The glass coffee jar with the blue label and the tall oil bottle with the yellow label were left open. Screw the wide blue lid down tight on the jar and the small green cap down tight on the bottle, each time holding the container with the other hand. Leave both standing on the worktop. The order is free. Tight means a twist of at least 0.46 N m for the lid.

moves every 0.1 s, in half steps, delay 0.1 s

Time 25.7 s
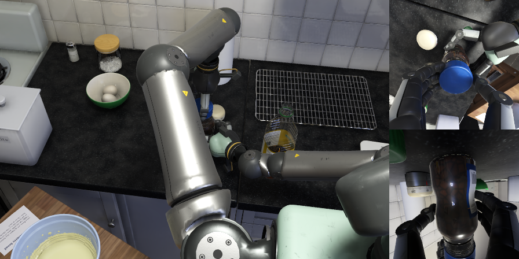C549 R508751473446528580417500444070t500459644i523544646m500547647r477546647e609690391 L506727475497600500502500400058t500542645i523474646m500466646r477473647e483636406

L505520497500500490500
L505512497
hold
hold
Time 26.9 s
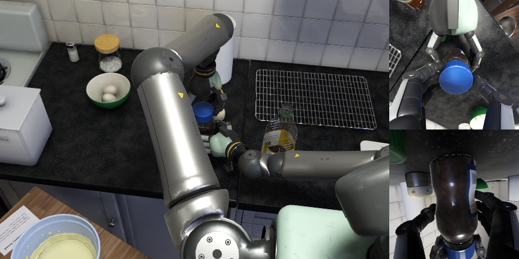C549 R509751474446528580417500444070t500459644i523544646m500547647r477546647e610690391 L507730474500600499405500469058t500542645i523474646m500466646r477473647e482636406

L503500495498602500500e513508507
L503500495500600500500
L503500495500602500500e507504504
L504500493498604500500
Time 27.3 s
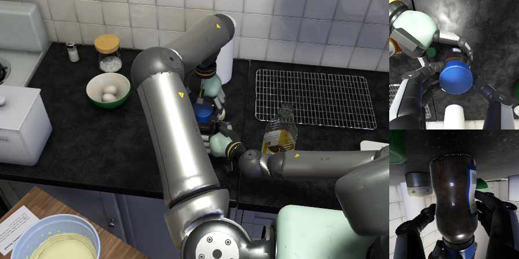C549 R509751474446528580417500444070t500459644i523544646m500547647r477546647e610690391 L507730474499600499410500544058t500542645i523474646m500466646r477473647e483636406

L501500494498602500500e509502504
L503500495500604500500e505508505
L501500494500602500500e501510504
L501500494498600500500
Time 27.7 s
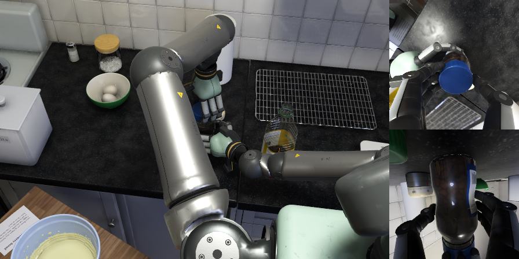C549 R509751474446528580417499444070t500459644i523544646m500547647r477546647e610690391 L507730473498600500466499594058t500542645i523474646m500466646r477473647e482636406

L501500496498602500500e505506503
L501498496500602500500
L501498496500602500500e501506502
L501498496498602500500e503510505
